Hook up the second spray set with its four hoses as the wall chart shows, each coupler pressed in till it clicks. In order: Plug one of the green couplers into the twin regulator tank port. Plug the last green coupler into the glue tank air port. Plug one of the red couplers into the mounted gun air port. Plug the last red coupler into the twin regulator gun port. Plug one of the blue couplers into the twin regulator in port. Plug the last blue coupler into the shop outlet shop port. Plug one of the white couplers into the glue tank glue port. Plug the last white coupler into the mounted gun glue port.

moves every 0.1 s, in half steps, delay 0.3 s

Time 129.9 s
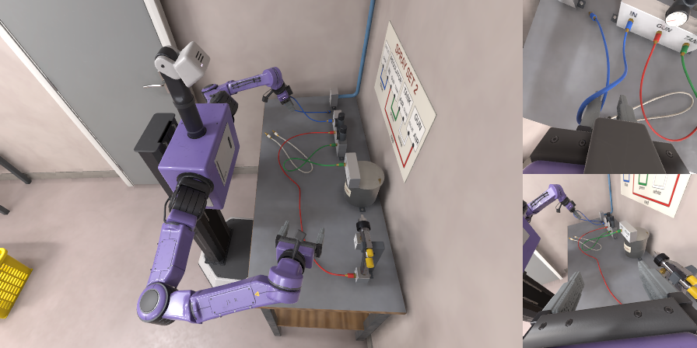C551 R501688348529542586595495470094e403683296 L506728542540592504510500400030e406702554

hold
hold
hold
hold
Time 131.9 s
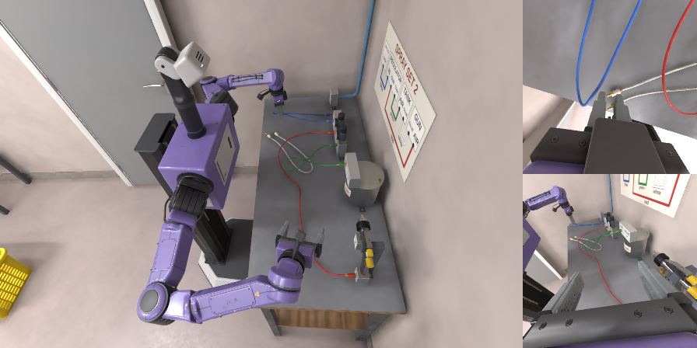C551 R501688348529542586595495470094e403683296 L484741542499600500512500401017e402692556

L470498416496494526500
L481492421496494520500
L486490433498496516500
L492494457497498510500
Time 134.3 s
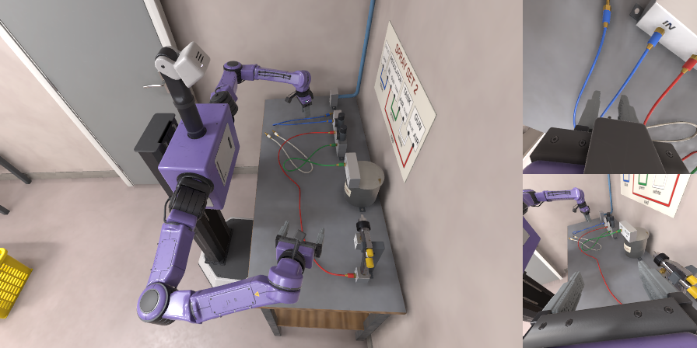C551 R501688348529542586595495470094e403683296 L527748551516599505530500405034e436682562

L600524557511494471500
L572516541508496479500
L542510524505498485500
hold
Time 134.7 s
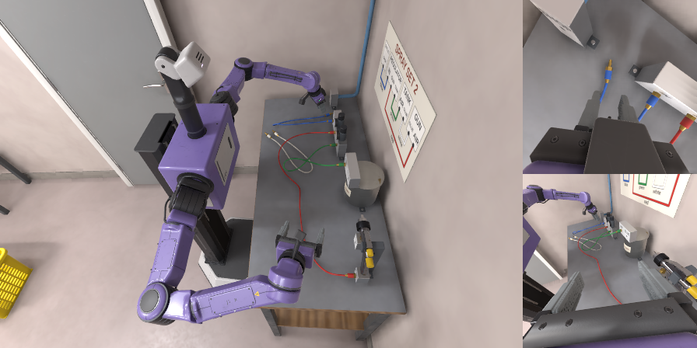C551 R501688348529542586595495470094e403683296 L546753562532594511533500406034e447679560

L507502505
hold
hold
hold
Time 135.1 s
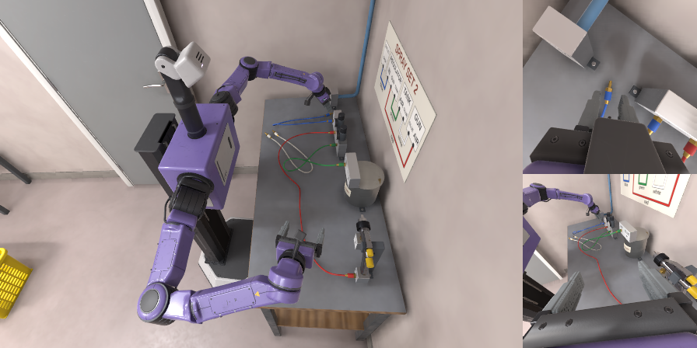C551 R501688348529542586595495470094e403683296 L554755566539591514534500406034e453678559

L500516500
L502534500
L502550500500500502500
L502558502500502502500
L500558502
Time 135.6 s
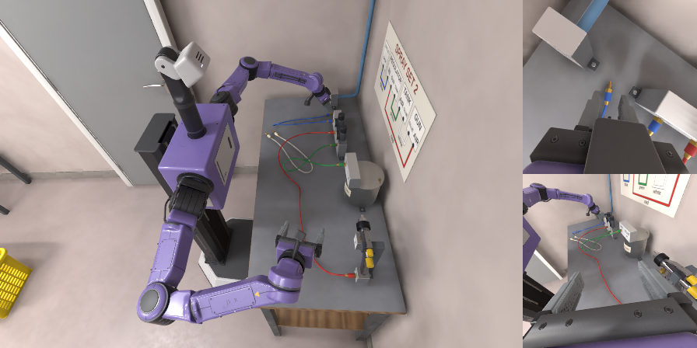C551 R501688348529542586595495470094e403683296 L554756566539591514534500406034e453678558

L500552500
L500534500
L500518500
hold
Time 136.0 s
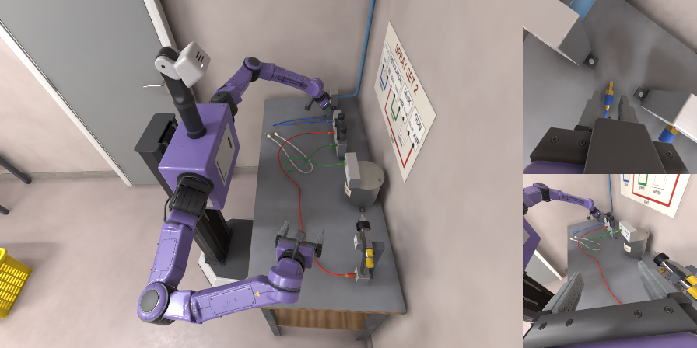C551 R501688348529542586595495470094e403683296 L554765566539591514534500406034e458678557

hold
hold
L500500500500500502466
hold
hold
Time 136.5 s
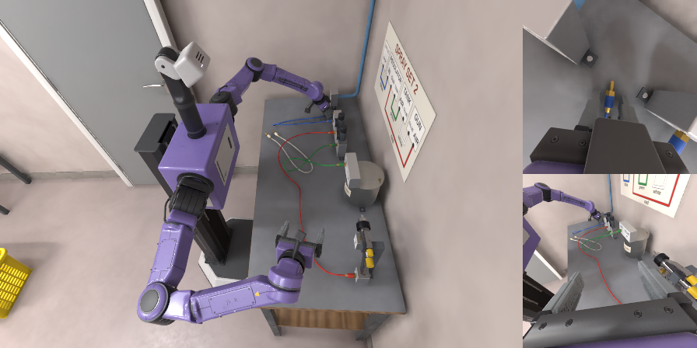C551 R501688348529542586595495470094e403683296 L554768566539591514534500406034e459678556

hold
hold
hold
L486488505500504498500
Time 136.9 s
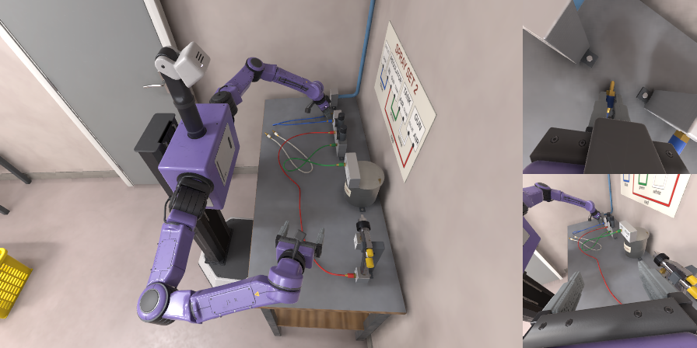C551 R501688348529542586595495470094e403683296 L554768566538591514534500406014e459678556

L473474515500506500500
L456456528502512500500
L448446545504516502500
L448444567510524501500
L456452590514528503500
L468460611520532504500
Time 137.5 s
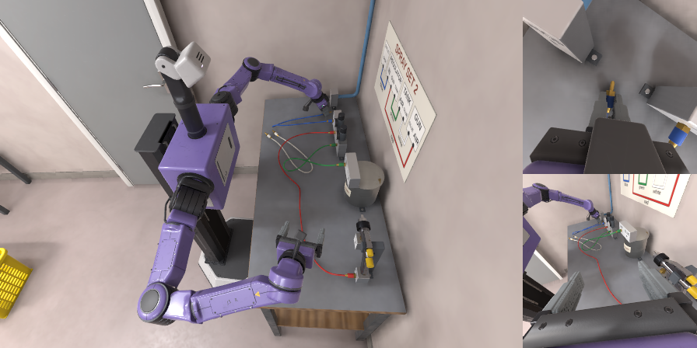C551 R501688348529542586595496470094e404683296 L550764569539591513530501405014e450679559

L480470626524532504500
L486474630528532503500
L490476624528532501500
L492480605524528500500
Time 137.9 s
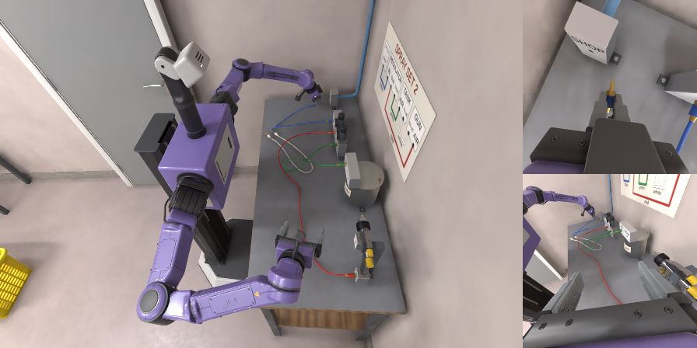C551 R501688348529542586595495470094e403683296 L544756580540591513517507402014e443680561

L494484581518520500500
L497490551512512499500
hold
hold
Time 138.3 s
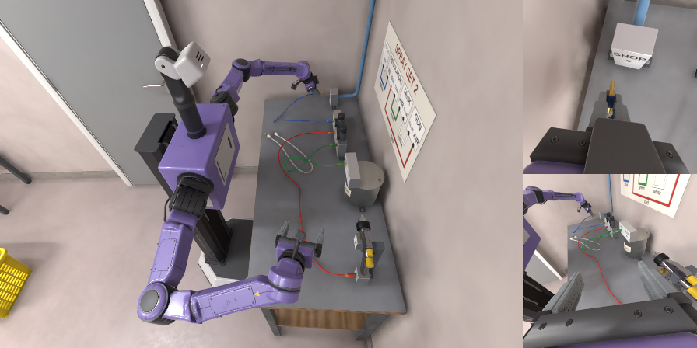C551 R501688348529542586595495470094e403683296 L542752602542589519498522403014e444680561

hold
hold
L507506487
L515514472500502502500
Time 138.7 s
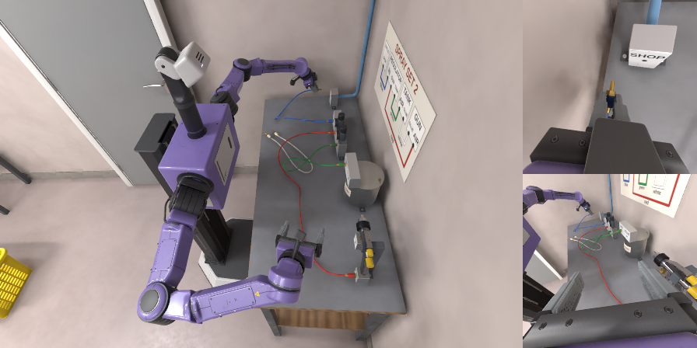C551 R501688348529542586595495470094e403683296 L541751606543588521495526404014e444680561

L526522453
L533528441
L539528440
L541524448
L539514464
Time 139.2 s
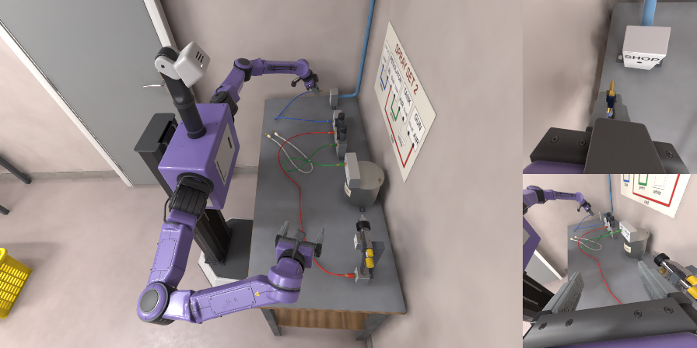C551 R501688348529542586595495470094e403683296 L544754602542588521494526404014e447680560

L534508481
L531502491
L528500495
L526500498
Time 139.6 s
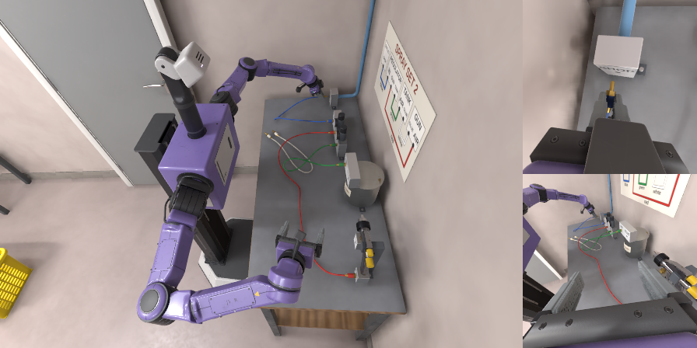C551 R501688348529542586595495470094e403683296 L550757595542588521494526404014e452679559

L522500498
L518500498
hold
hold
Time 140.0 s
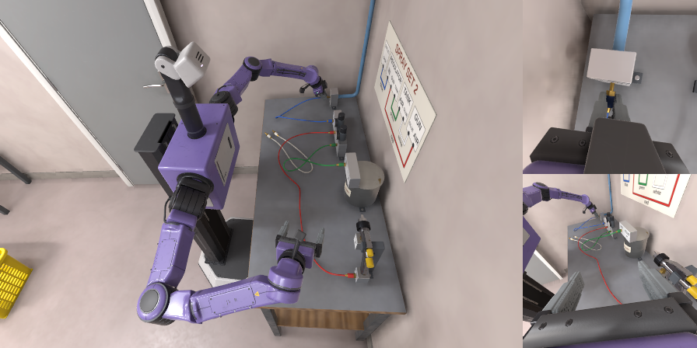C551 R501688348529542586595495470094e404683296 L554757594542588521494526404014e458678557

hold
L510500499
L514500499
L520500498
L524500498
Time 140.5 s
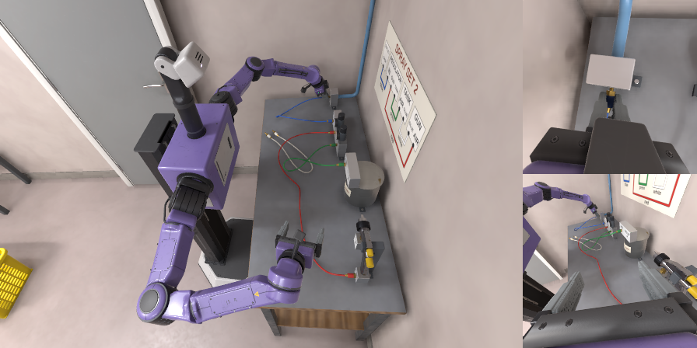C551 R501688348529542586595495470094e404683296 L556757593542588521494526404014e459677556

L526500498
L528500497
hold
hold
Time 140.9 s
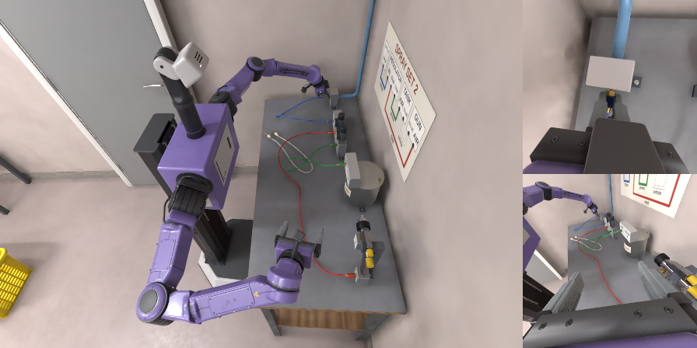C551 R501688348529542586595495470094e404683296 L556757593541589521493526404014e462677555

hold
hold
L508500499
L498500500
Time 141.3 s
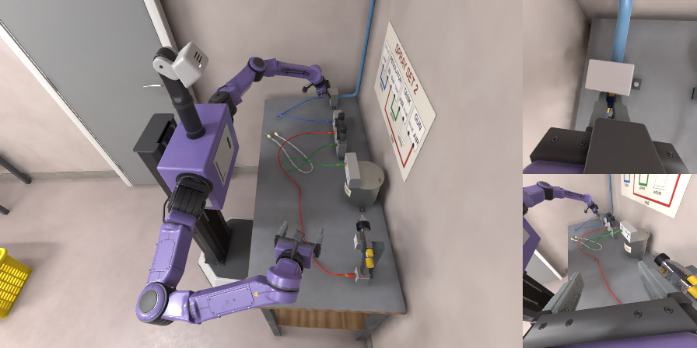C551 R501688348529542586595495470094e404683296 L557757593540589521494526404014e463677554

L494500501
L492500499
hold
R500500500 L492500499
R500500500
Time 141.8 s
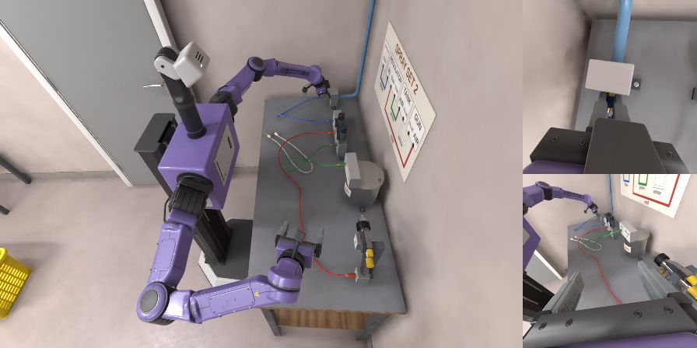C551 R501688348529542586595495470094e403683296 L557757593542588522494526404014e460677556

hold
hold
hold
L492500501498500502520
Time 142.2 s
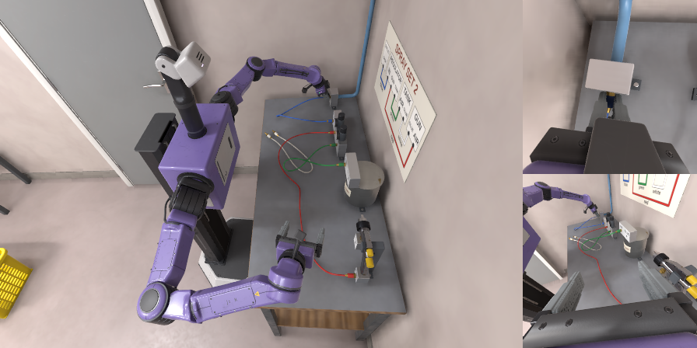C551 R501688348529542586595496470094e403683296 L557757593543588522494527404014e460677556

L494500501
hold
L502496498
L495484494
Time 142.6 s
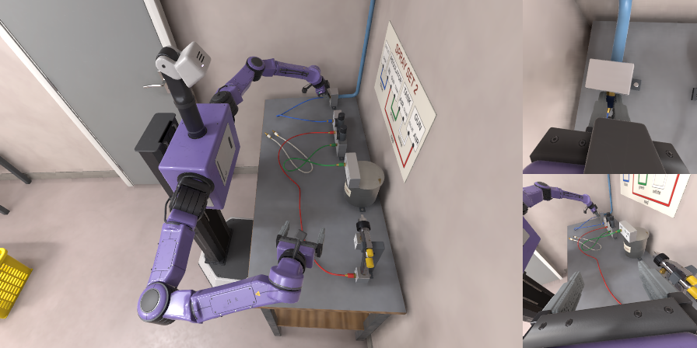C551 R502688348529542586595496470094e404683296 L556758594543588521494526404034e459677556

L481466488
L458442476498496502500
L438424458496490500500
L421414431492478501500
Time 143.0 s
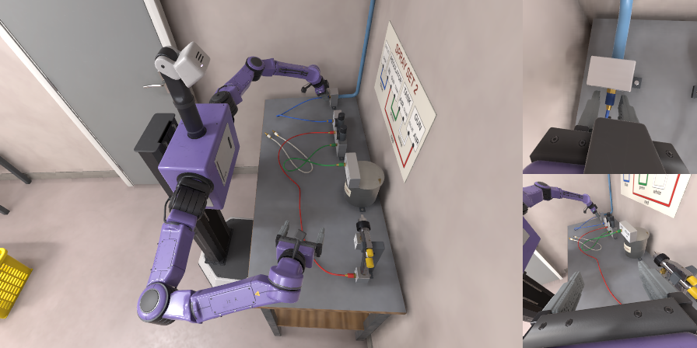C551 R502688348529542586595495470094e404683296 L556757593542588521494526404034e459677556

L413412406490468501500
R500500498 L409412388488458501500e403538511
R500500498 L412414376486452501500
L421414369484448500500
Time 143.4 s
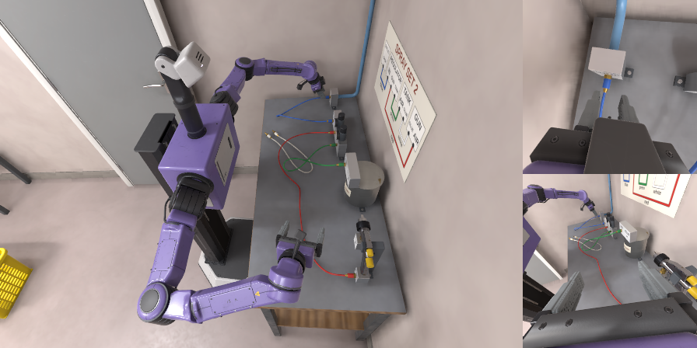C551 R501688348529542586595495470094e404683296 L546745586540589521500523403034e440682562

L435412362482446500500
L452410356482446498500
L468412354482446498500
L483418359484450496500
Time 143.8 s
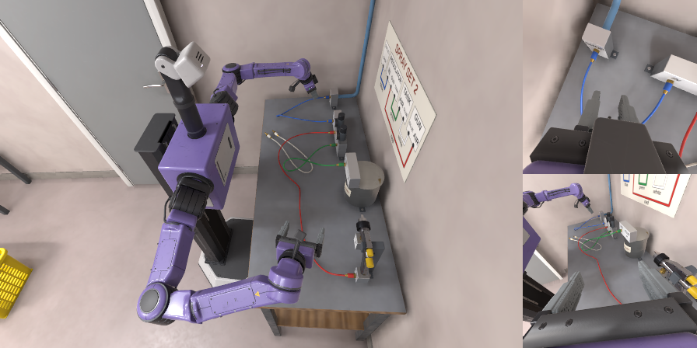C551 R501688348529542586595495470094e404683296 L534733569536590523521516404034e431685562

L492426372484454496500
L496440398488464497500
L499456424490474497500
L500474454494484499500
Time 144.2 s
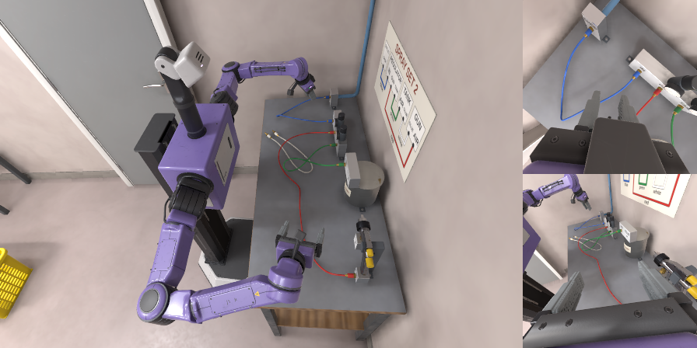C551 R501688348529542586595495470094e404683296 L528717544531592525552505415034e436681562

hold
hold
hold
hold
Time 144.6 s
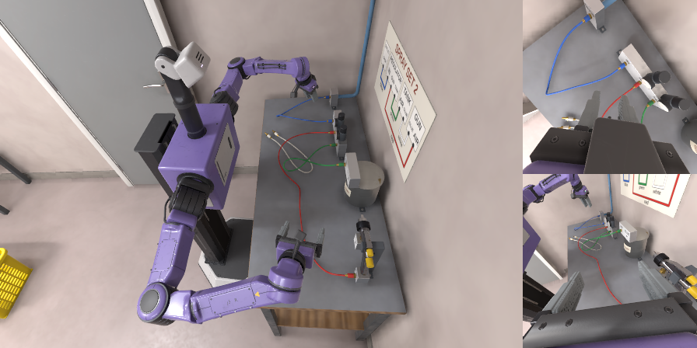C551 R501688348529542586595495470094e404683296 L528711532529593524563501422034e441678562

B500500501
B500500508
B499500521
L498500502 B499500537
R500498504 B498500552
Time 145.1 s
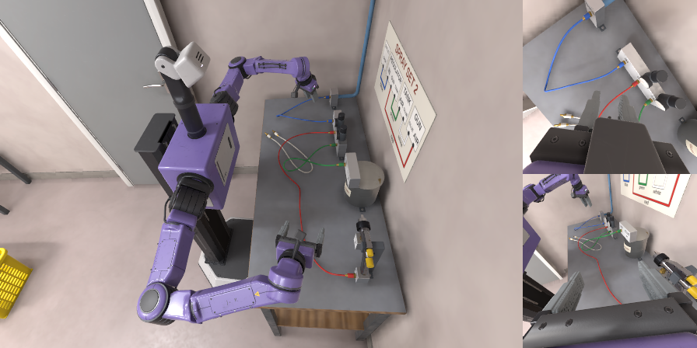C551 R501688348529542586595495470094e404683296 L527710532529593524564500423034e442678562

B498500563
R502500504 L498500504 B497500572
B498500576
B498500578
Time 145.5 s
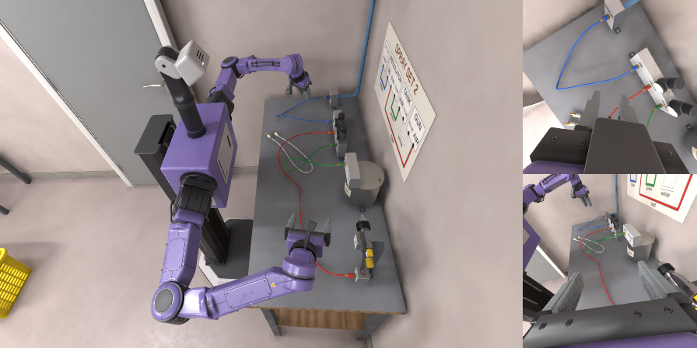C551 R510688359519542589598496481094e422683297 L515710545526593527572500431034e423678566

B498500575
B497500569
B497500560
B498500548
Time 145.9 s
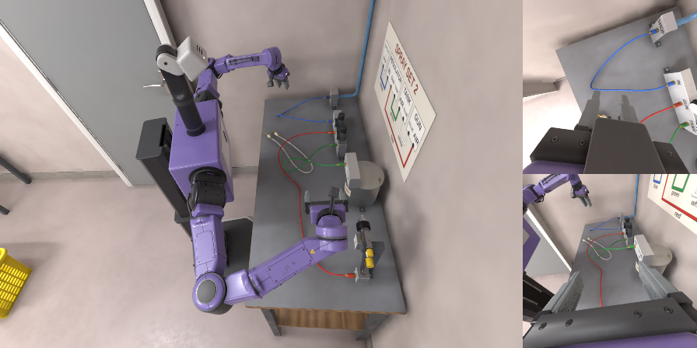C551 R521688381502542591600495500094e443683302 L490710564520593531584500446034e400678567

B499500534
R501500498 L503500497 B500500518
R502500496
R500500496 L503500497
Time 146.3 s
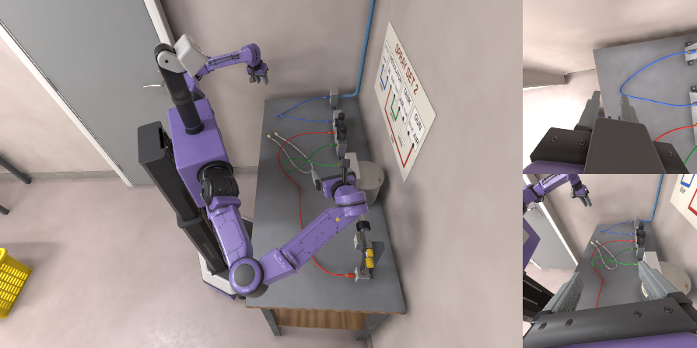C551 R526688403486542589598495517094e464683311 L465710578515593534592500461034e375678564

hold
hold
hold
L502500501
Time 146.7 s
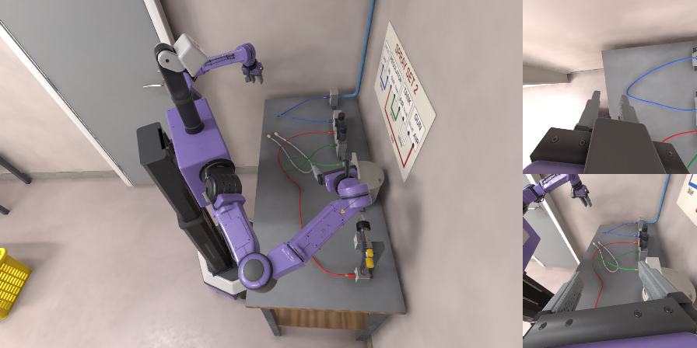C551 R528688406483542589598496520094e467683313 L460710579513593535593500464034e371678564

hold
hold
hold
hold
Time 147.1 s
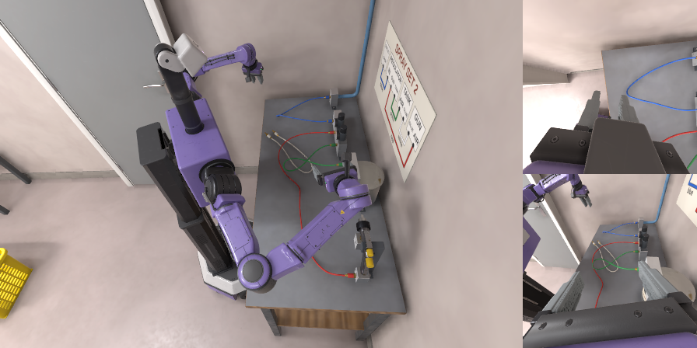C551 R527688406484542589598495520094e467683313 L461710579513593535593500464034e371678564

hold
R504504502499502497500
R512510503494504493500
R524520504489508486500
R540530509482514477500
R557538510475518467500
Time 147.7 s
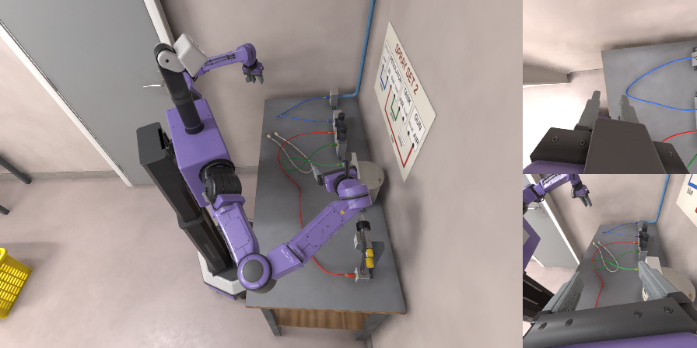C551 R528688406484543589598495520094e467683313 L461710579513593535593500464034e372678564

R572542510471522457500
R587538510467524446500
R600528511466524433500
R608510517466522419500
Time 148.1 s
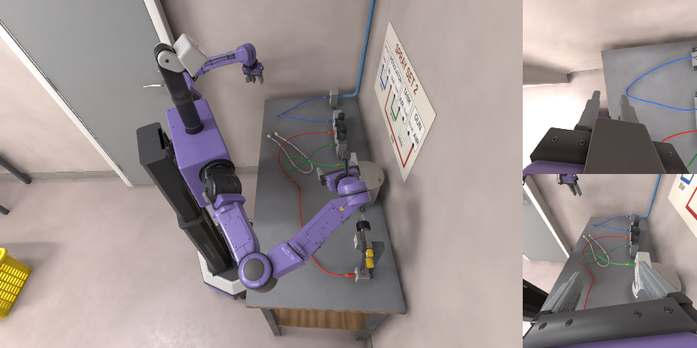C551 R534693407497553585598484514094e469680314 L461710579513593535593500464034e372678564

R611488527469516407500
R603460543473508398500
R585432566478496387500
R555406594483480381500e533458523
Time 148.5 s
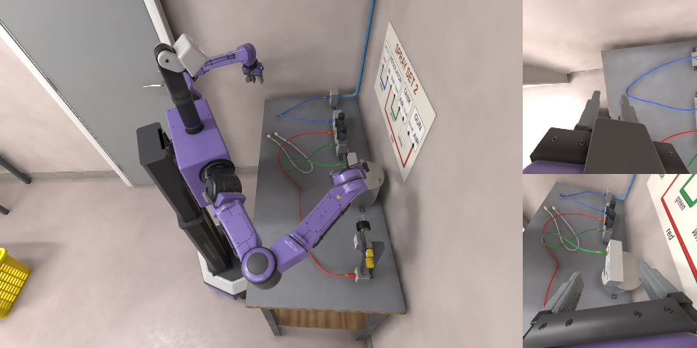C551 R550698409528563573587452508094e472675315 L461710579513593535593500464034e372678564

R511388627489462377500e537458530
R458382661491440376500e541454536
R392390691493418377500e547448547
R328414711489396381500e552436560
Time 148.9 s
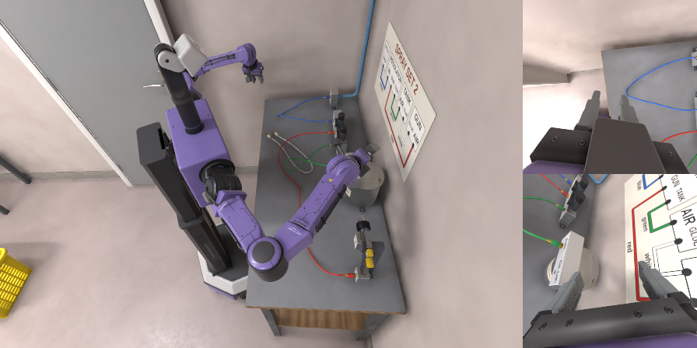C551 R563688420559545567545413519094e478667319 L461710579513593535593500464034e372677564

R275452713480382391500e558428576
R241500700468374403500e564420598
R231542674457374413500e563418615
R241578641449380423500e558420631
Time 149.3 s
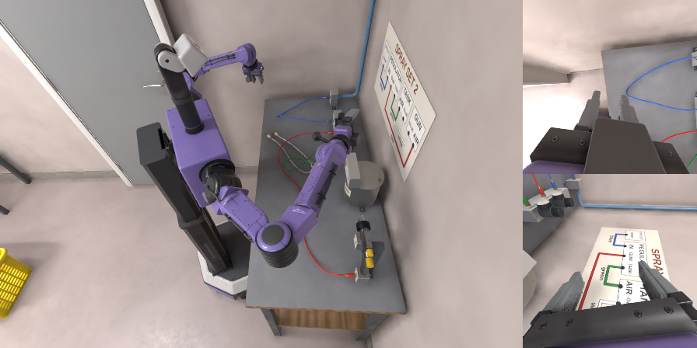C551 R552672445549515586481406527094e483660325 L461710579513593535593500464034e372678564

R263604605444390429500e549426642
R290618574442400433500e538434646
R315626547443410436500e527446647
R344626527447418437500e518458643
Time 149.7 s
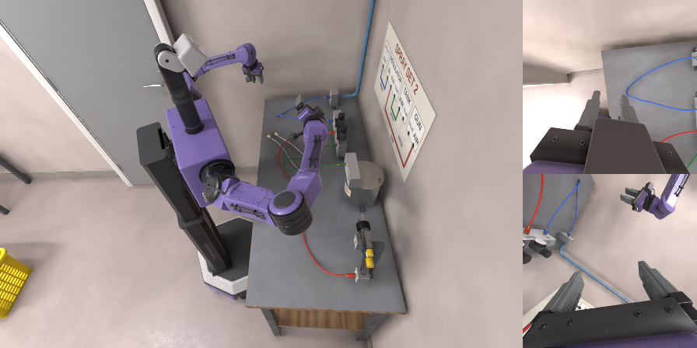C551 R507676477487526596421439506094e495645347 L461710579513593535593500464034e372678564

R370622513450428439500e507468637
R396612502456436441500e501476627
R418598499463444444500e495482616
R436582496470452450500e490488603
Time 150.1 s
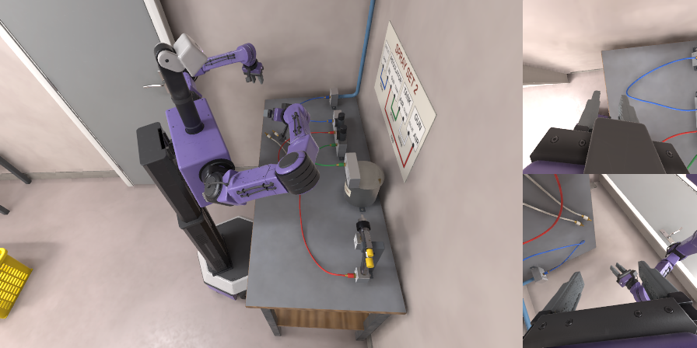C551 R481693485462558573408465480094e498638364 L461710579513593535593500464034e372678564

R452568499476460456500e487494588
R465554500482468461500e487496573
R473540501487476470500e487498560
R481528503491482476500e490500543
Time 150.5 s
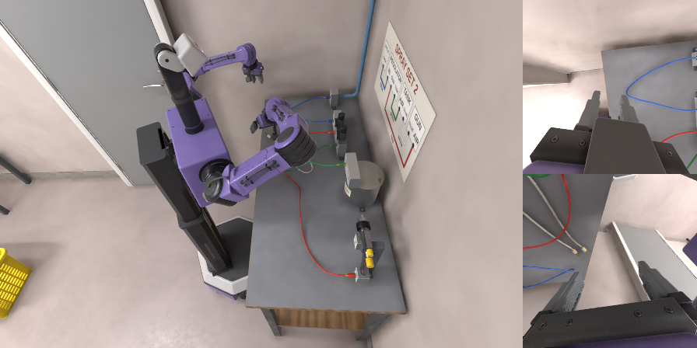C551 R465710485465582544412486455094e498635383 L461710579513593535593500464034e372677564

R488518501e492500527
R493510501497494492500e496500514
hold
R500500500
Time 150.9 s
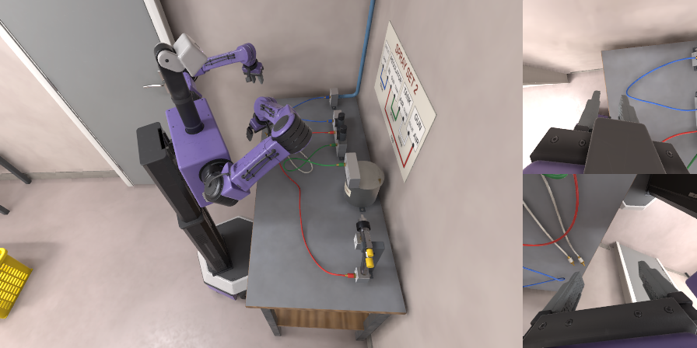C551 R460718485476592531419499442094e496635395 L461710579513593535593500464034e372678564

hold
hold
hold
R503510517502500501460
R507524538504500502460
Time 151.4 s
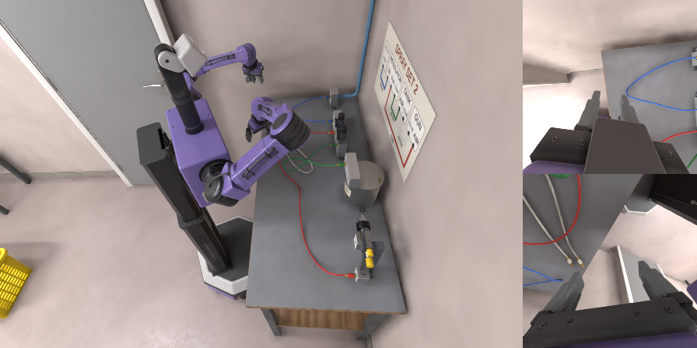C551 R460719486478593530420500440094e496635396 L461710579513593535593500464034e372678564

R514544572504500502460
R519560600505500504480
R525574627507500505500
R526582640508500506500e500606609
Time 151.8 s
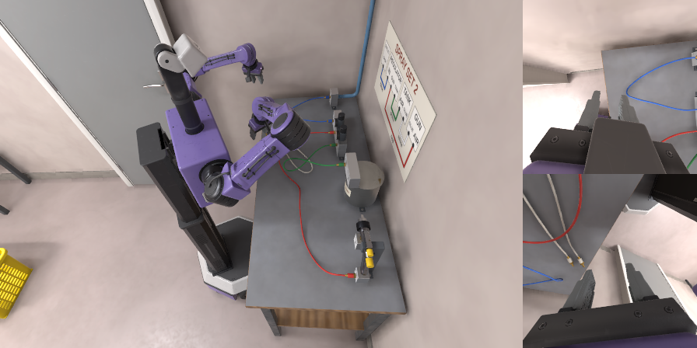C551 R460721489477592531420500440054e496636397 L461710579513593535593500464034e372678564

R527592641509500504500
R526596634
R524600620506502501500
R518596602506502501500
